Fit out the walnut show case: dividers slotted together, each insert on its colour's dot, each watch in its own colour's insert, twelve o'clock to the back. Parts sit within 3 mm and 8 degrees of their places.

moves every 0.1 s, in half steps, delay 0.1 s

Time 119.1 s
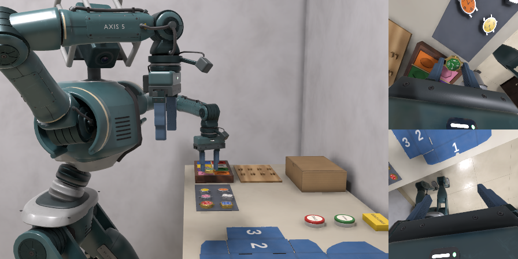C510 R485540457500600499488499401110e416492428 L517602619500600500406500466044e468540675

L541500586500536500500
L539502583502534500500
L536504577502532500500
L526510555500526500500
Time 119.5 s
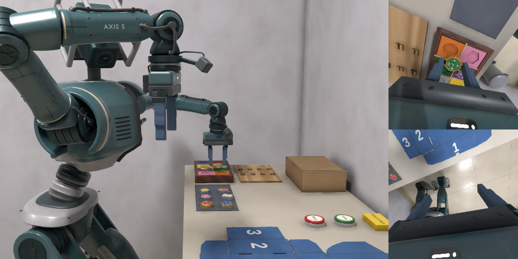C510 R485540458500600499488499401110e416492428 L525602637499600500400499491044e463540677

L515516533500516498500
L508512515502508498500
hold
hold
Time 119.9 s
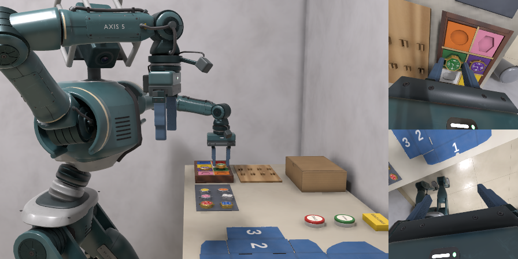C510 R485540457500600499488499401110e416492428 L527605642500600501400500499044e462541677

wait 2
L500508500
L500516500498500500500
L500518500
L500512500
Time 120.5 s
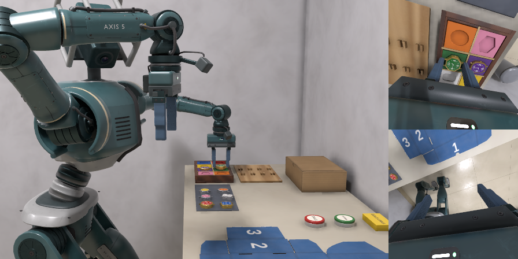C510 R485540458500600499488499401110e416492428 L527607642500600500400500499044e462541677

hold
hold
L500502500500500500510
L500502500500500500507
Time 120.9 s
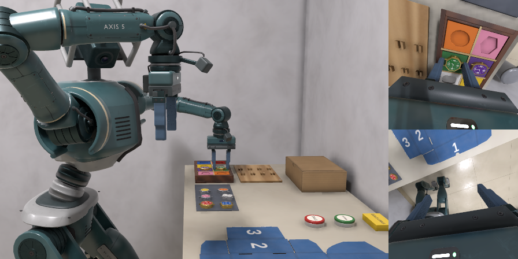C510 R485540457500600499488499401110e416492428 L527608642500600500400500498044e463541677

hold
hold
L498496498500500500506
L499480494
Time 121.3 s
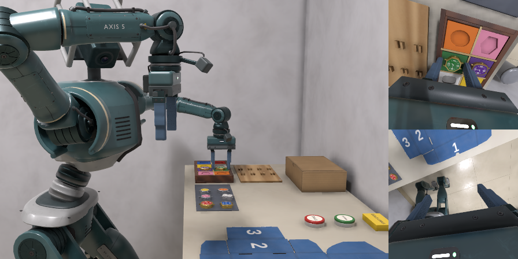C510 R485540457500600499488499401110e416492428 L527608642500600500400500498051e463541677

L496464485
L488470451
Re498500500 L479488416e530492489
L476498399
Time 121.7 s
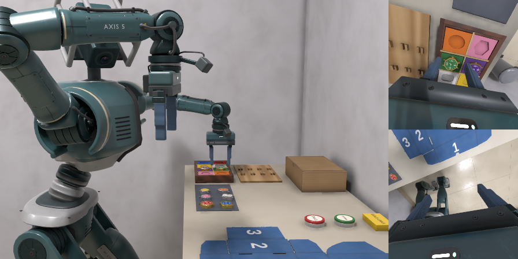C510 R485540458500600499488499401110e416492428 L525602634500600500400500498057e466540676

L476498397
L475500395
L475500395
L475502395e574498457
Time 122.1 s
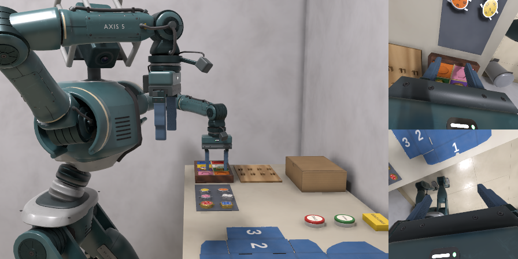C510 R485540458500600499488499401110e416492429 L520602611500600500400500498057e479540670

L474500397e573496449
L475500395e577498440
L475500395e576500431
L474504399
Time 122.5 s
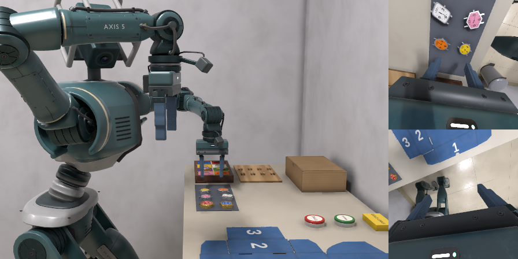C510 R485540458500600499488499401110e416492429 L515602590500600500400500498057e491540660

L477508407
L484518435
L492526462
L496518485
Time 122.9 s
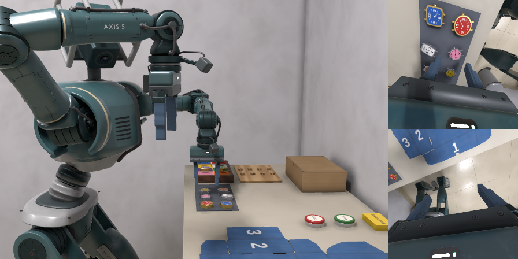C510 R485540457500600499488499401110e416492429 L511605570500600500400500498057e505542643

L499506496
hold
hold
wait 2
L500500502500496500500
